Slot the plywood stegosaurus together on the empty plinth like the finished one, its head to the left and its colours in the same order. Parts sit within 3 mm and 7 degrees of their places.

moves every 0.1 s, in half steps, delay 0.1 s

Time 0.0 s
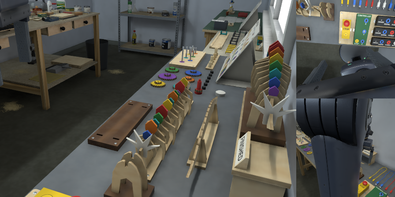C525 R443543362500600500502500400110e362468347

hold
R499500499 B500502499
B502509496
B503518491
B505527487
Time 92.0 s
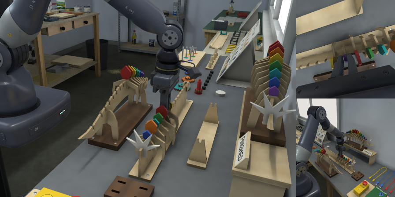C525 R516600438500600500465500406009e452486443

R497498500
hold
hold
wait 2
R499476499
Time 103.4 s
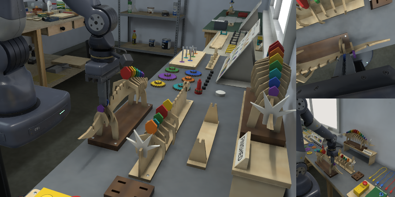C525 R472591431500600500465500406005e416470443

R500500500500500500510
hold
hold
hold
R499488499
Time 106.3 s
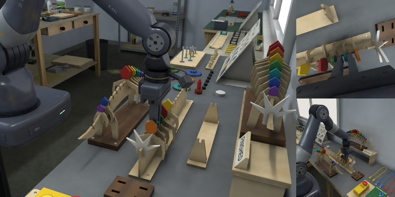C525 R508599417500600500465500406015e446484433

hold
hold
R497498500500500500485
hold
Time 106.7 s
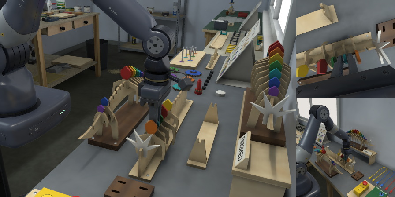C525 R508600417500600500465500406015e447484433

hold
R500498500
hold
hold
R500480500
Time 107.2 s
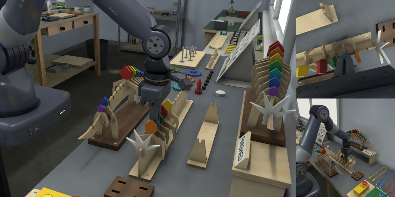C525 R508600417500600500465500406005e447484433

R499458499
R499436499
R493422502
R477428514
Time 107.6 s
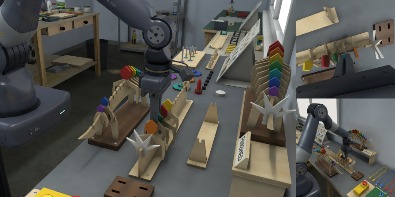C525 R508591417500600500465500406005e443482434

R459440525
R438454535
R424464545
R419470548
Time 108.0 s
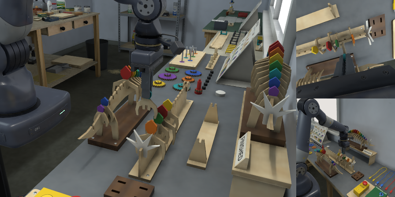C525 R500578422501600500465500406005e430475439

R419472548
R420476546
R428484543
R446506532
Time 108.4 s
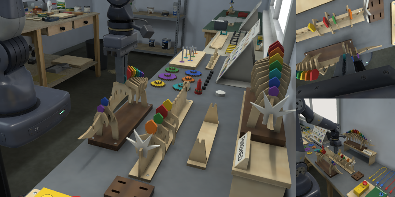C525 R482572432501600500465500406005e411469445

R467530519
R485538508
R496530502
R500518500
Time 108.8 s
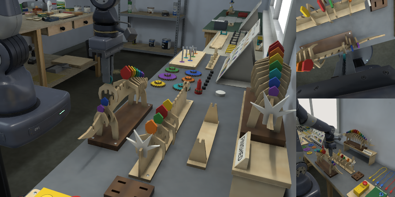C525 R474576437500600500465500406005e406469446

hold
hold
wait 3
R500500497
hold
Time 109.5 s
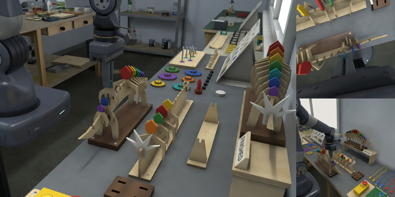C525 R474579437500600500465500406005e407469446

hold
hold
R500506500
R500512500
R499518499
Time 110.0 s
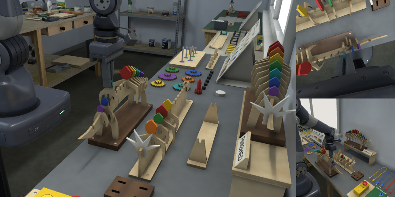C525 R474579437500600500465500406005e408469446

R499522499
R499526499
R500528500
R499524499
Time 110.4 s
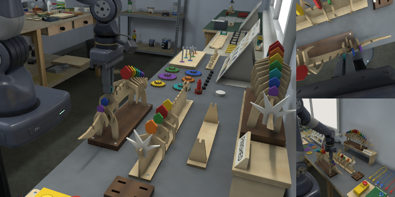C525 R474584437500600500465500406005e412469445

R499518499
hold
hold
hold
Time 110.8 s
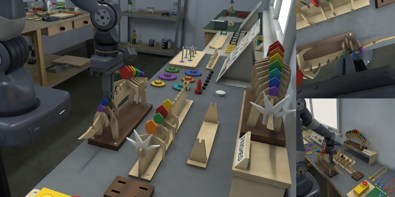C525 R474588437500600500465500406005e415470445

R500500500500500500510
hold
hold
hold
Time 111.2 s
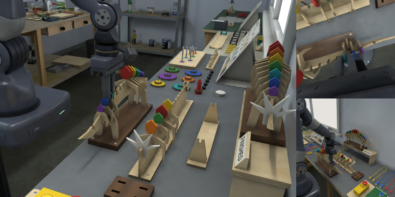C525 R474588437500600500465500406015e415470445

R499496499
R499478499
R499456499
R499434499
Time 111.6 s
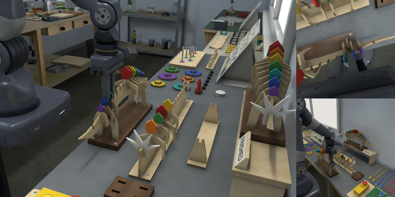C525 R474587437500600500465500406015e413470445

R503426497
R522448490
R546478482
R571510473
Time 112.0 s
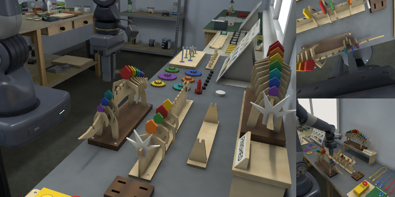C525 R476573436501600500465500406015e406469446

R586530468
R593540463
R592538465
R585536466
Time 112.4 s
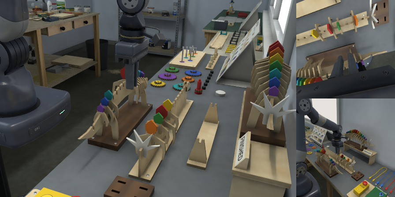C525 R494578430500600500465500406015e425473442

R572534471
R549532482
R524528492
R506516497
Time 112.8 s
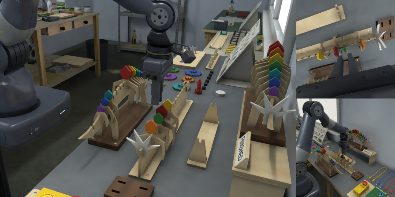C525 R510586424499600500465500406015e441480438

hold
hold
hold
hold
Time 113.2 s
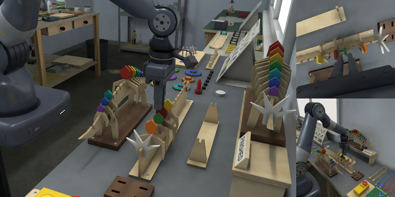C525 R511588424500600500465500406015e443481438

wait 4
R497514500
R497528500
R497538500
R499538499
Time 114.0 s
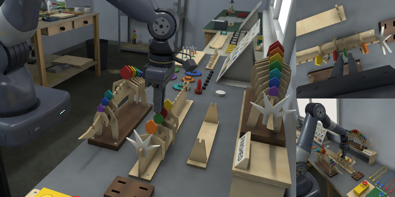C525 R510591424500600500465500406015e444482437

R499530499
R499520499
R497510500
hold
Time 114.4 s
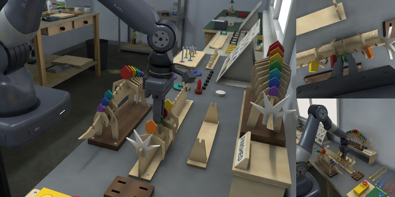C525 R510598424500600500465500406015e448484437

hold
R499498499500500500485
hold
hold
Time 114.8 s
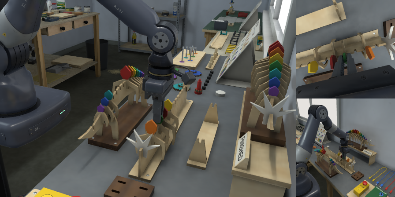C525 R510598424500600500465500406006e448484436

hold
hold
hold
R497480500
R497458500
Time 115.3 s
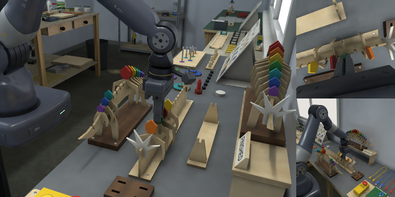C525 R510598424500600500465500406005e448484436

R497432500
R494414503
R476412511
R454422523
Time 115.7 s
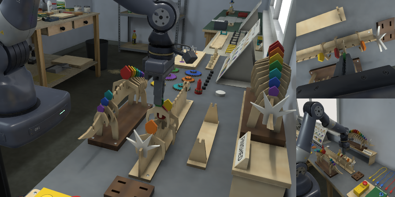C525 R509583424500600500465500406005e441480438

R436440534
R425450540
R420460543
R419468545
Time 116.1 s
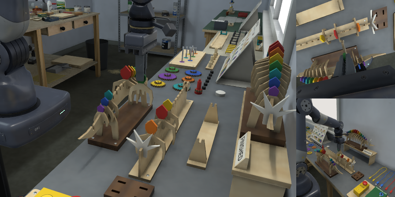C525 R495570432501600500465500406005e424472443

R419480545
R423494540
R443520530
R470542516
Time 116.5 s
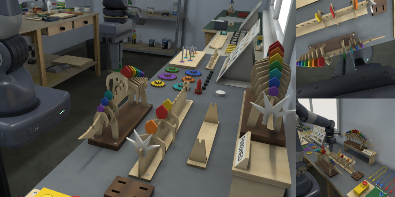C525 R478567441501600500465500406005e405469447

R489544506
R496534502
R499520499
hold
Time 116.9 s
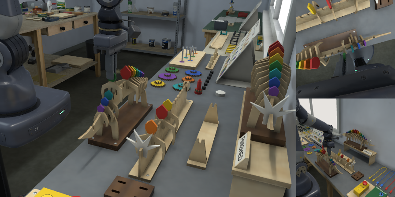C525 R476576443500600500465500406005e407469447

hold
R500498500
hold
R500504500
R499510499
R499518499
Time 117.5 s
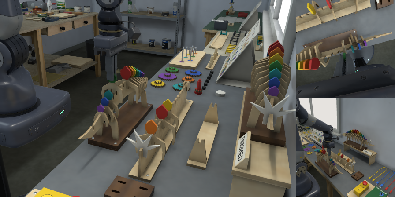C525 R476576443500600500465500406005e407469447

R499524499
R500526500
R497526500
R499522499
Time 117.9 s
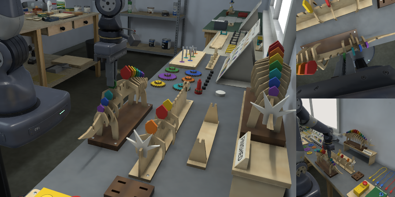C525 R476581443500600500465500406005e411469447

R499516499
R500508500
hold
hold
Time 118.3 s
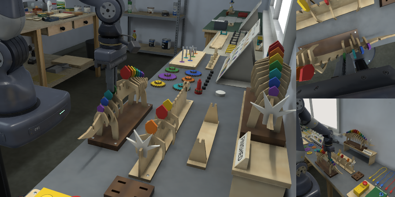C525 R476585443500600500465500406005e414470446

hold
hold
hold
hold
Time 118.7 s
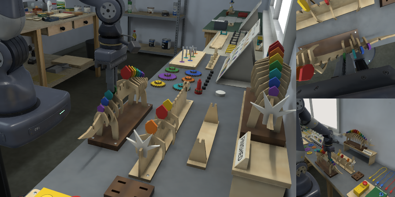C525 R476585443500600500465500406005e414470446

hold
hold
hold
hold
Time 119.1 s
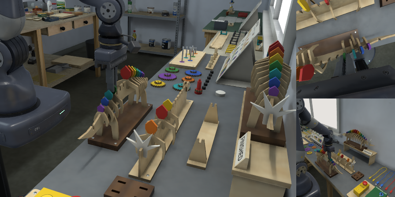C525 R476585443500600500465500406005e414470446

hold
hold
hold
hold
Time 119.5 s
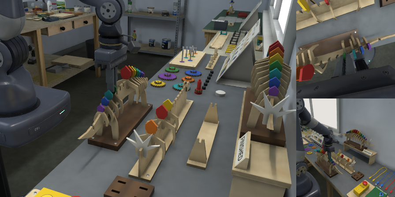C525 R476585443500600500465500406005e414470446

hold
hold
hold
hold
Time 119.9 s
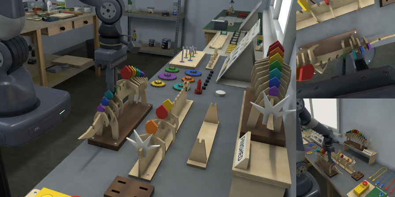C525 R476585443500600500465500406005e414470446

hold
hold
hold
hold
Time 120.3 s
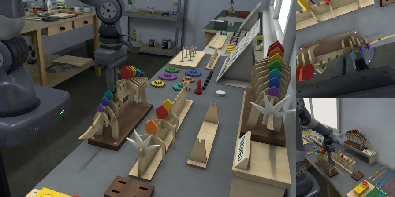C525 R476585443500600500465500406005e414470446

hold
hold
hold
hold
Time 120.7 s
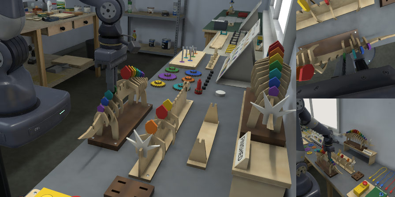C525 R476585443500600500465500406005e414470446

hold
hold
hold
hold
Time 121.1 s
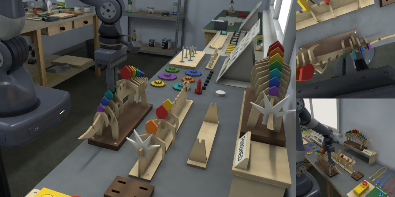C525 R476585443500600500465500406005e414470446

hold
R499500499501500499510
hold
hold
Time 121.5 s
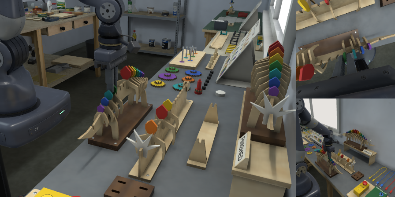C525 R476585443500600501465501406013e413470446

hold
R499494499
R499476499
R499454499
